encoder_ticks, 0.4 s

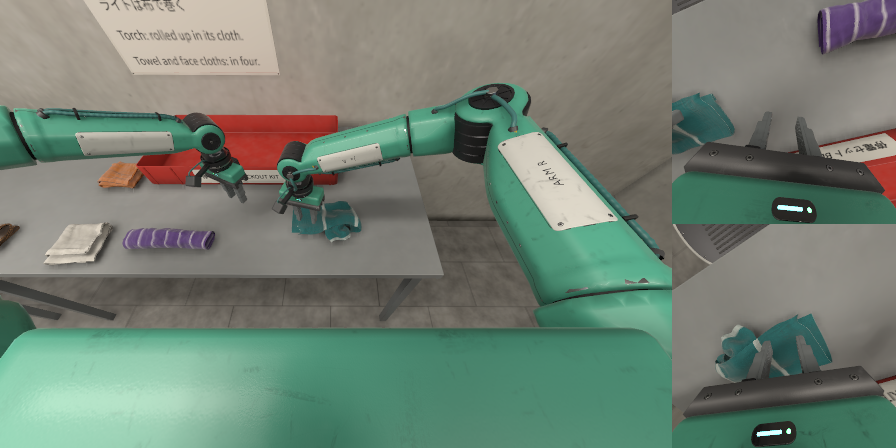R joints 92 2 -111 86 -85 71 -82, 533 91 76, -3 -2 -100, 27 96 -3, 36. L joints 105 49 -123 101 96 -68 21, 585 301 117, -1 0 -100, 46 89 -1, 35. Torso joints 646. Base. Head 0 55. Camera 128 3 626, 57 0 -82, 0 -100 0
3099,2076,785,3029,1083,2852,1116,36,3244,2608,652,3201,3142,1279,2284,35,646,0,0,2048,2048,2674

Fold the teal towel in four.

3090,2038,783,3018,1067,2849,1084,36,3250,2628,650,3210,3132,1278,2361,35,646,0,0,2048,2048,2673
